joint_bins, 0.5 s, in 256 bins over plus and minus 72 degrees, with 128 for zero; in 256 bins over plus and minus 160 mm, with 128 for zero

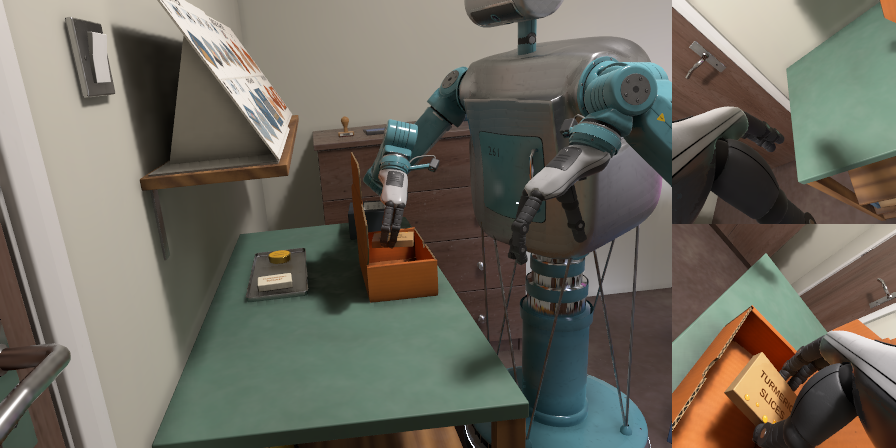R joints 52 19 -52 122 32 -90 9, 457 -14 856, 18 -11 -98, 55 84 0, 49, tips 15 14 124, 21 78 125, 4 78 125. L joints 17 50 24 136 56 -104 22, 419 382 941, 0 0 -100, -100 0 0, 96, tips 15 12 123, 21 -106 124, 4 -106 125. Torso joints 222. Base. Camera 959 908 1205, -37 -89 -28, -91 41 -9

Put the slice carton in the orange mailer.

120 131 124 122 121 141 125 92 128 128 128 128 128 128 128 128 128 129 128 127 129 128 127 129 255 128 128 128 128 128 128 128 128 128 128 128 128 128
